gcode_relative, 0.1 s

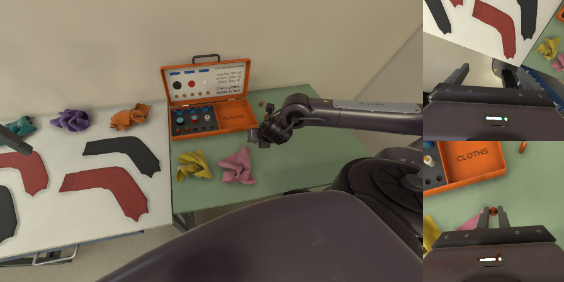R 397 -373 100, 45 -21 -87, -43 -90 0, 19. L 429 280 376, 0 0 -100, 2 -100 0, 110. Base. Head -26 54. Camera 120 -33 640, 52 -25 -81, -43 -90 0

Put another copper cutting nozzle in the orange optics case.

T1 G91 G1 X15.7 Y14.4 Z1.3 A-0.1 B-0.2 C1.1 S16.6
T2 G91 G1 X-0.5 Y0.1 Z0.2
